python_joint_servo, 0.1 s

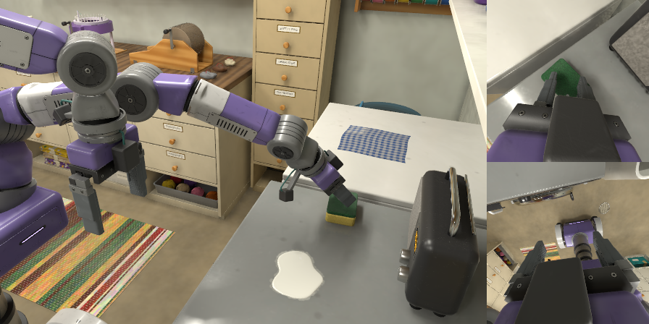R joints -41 38 -6 87 -14 68 42, 424 67 199, 0 0 -100, 0 -100 0, 94. L joints 10 66 -20 42 -33 33 48, 717 455 56, 49 45 -74, 68 -74 0, 42. Torso joints 205. Camera 793 -295 553, -34 80 -50, 92 40 0
right.servo_j([-0.707, 0.656, -0.108, 1.521, -0.236, 1.183, 0.727])
right.gripper.move(0.094)
left.servo_j([0.174, 1.157, -0.352, 0.725, -0.576, 0.569, 0.831])
left.gripper.move(0.042)
torso.move(0.205)

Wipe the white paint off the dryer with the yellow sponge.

left.servo_j([0.195, 1.196, -0.341, 0.669, -0.569, 0.576, 0.815])
